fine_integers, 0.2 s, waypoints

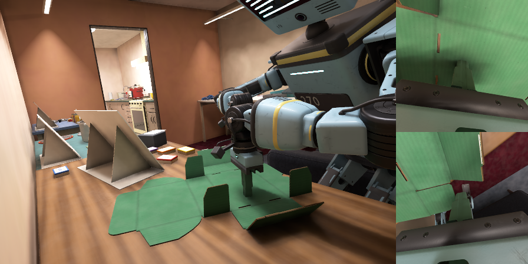R 357 -128 25, 0 0 -100, 1 -100 0, 0. L 473 162 15, 0 1 -100, 1 -100 -1, 0. Base. Camera 695 712 321, -18 -96 -21, -97 20 -11
35704,-12751,2549,31403,224,-29,0,47306,16219,1485,-31336,-154,-76,0,0,0,0

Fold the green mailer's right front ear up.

35759,-12357,1049,31413,235,-21,4,47196,16154,591,-31354,-142,1,48,-4,-3,0
